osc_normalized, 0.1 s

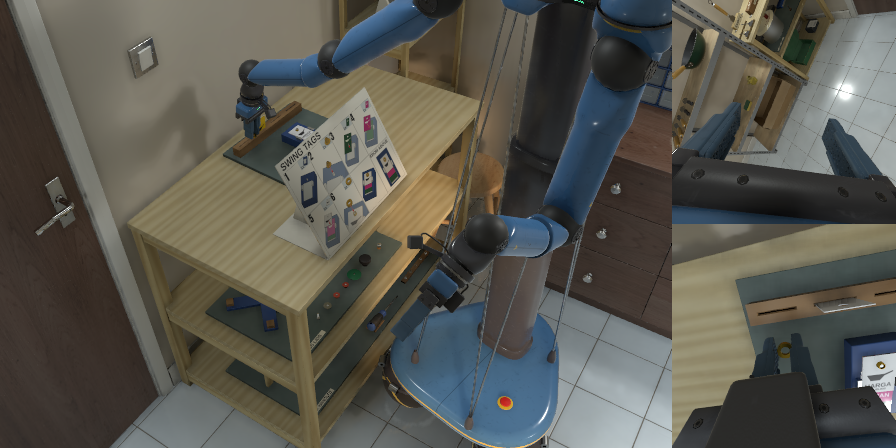R 203 -801 94, 3 -15 -99, -99 -15 0, 18. L 636 169 374, 81 -15 -57, -58 -34 -74, 94. Base. Camera 1246 651 1380, -50 -52 -69, -70 71 -4

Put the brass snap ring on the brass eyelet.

[-0.067, 0.000, -0.002, 0.000, 0.002, 0.136, 0.75, 0.000, 0.000, 0.000, 0.000, 0.000, 0.000, -1.00, 0.000, 0.000, 0.000]
